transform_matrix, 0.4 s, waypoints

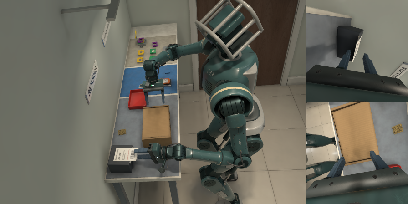R 411 -35 139, -2 34 -94, 100 4 -1, 76. L 494 268 86, 97 -15 -19, 19 -1 98, 38. Base. Camera 228 1121 1285, 12 -70 -70, -99 -4 -13
right matrix: -0.033 0.999 -0.023 0.411 0.938 0.039 0.344 -0.035 0.345 -0.010 -0.939 0.139; gripper: 0.076
left matrix: 0.150 0.189 0.970 0.494 0.989 -0.014 -0.150 0.268 -0.014 0.982 -0.189 0.086; gripper: 0.038
base: 0.000 0.000 0.000

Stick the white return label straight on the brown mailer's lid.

right matrix: -0.037 0.999 -0.014 0.420 0.938 0.039 0.346 -0.053 0.346 0.000 -0.938 0.145
left matrix: 0.149 0.190 0.970 0.508 0.989 -0.015 -0.149 0.267 -0.014 0.982 -0.190 0.082
